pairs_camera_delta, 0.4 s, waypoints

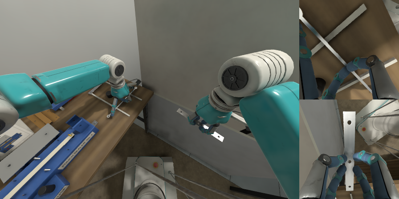R 173 78 345, 1 57 82, -100 7 -4, 20, tips 0 -14 122, 19 0 123, 0 19 123, -16 0 123. L -135 7 527, -1 57 82, 91 35 -23, 0, tips 0 4 111, 94 0 110, 0 -7 111, -96 0 109. Base. Head 0 55. Camera 454, 0 -57 -82

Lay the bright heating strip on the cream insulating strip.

R: position x=+0 y=+0 z=-1 grip=-15 thumb thumb_x=+0 thumb_y=+8 thumb_z=-4 index index_x=-13 index_y=+0 index_z=-6 middle middle_x=+0 middle_y=-13 middle_z=-6 ring ring_x=+13 ring_y=+0 ring_z=-6 | L: position x=-9 y=+6 z=-51 rotation rx=+0.0 ry=+0.0 rz=+0.0 thumb thumb_x=+0 thumb_y=-1 thumb_z=-1 index index_x=+1 index_y=+0 index_z=-1 middle middle_x=+0 middle_y=+2 middle_z=-1 ring ring_x=-1 ring_y=+0 ring_z=-1 | base forward=+0 left=+0 turn_left=+0.0
